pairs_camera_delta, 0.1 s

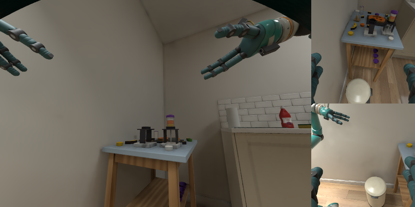R 155 -123 279, -93 35 13, 24 30 92, 126, tips 0 -75 146, 12 74 147, -12 74 147. L -334 -111 274, 35 65 67, 93 -14 -35, 126, tips 0 75 145, 12 -74 147, -12 -74 147. Base. Head -1 -13. Camera 914, 0 -97 23

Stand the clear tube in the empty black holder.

R: position x=+0 y=+0 z=+0 | L: position x=+0 y=+0 z=+1 rotation rx=-0.1 ry=+0.0 rz=+0.1 | base forward=+21 left=-22 turn_left=+6.7
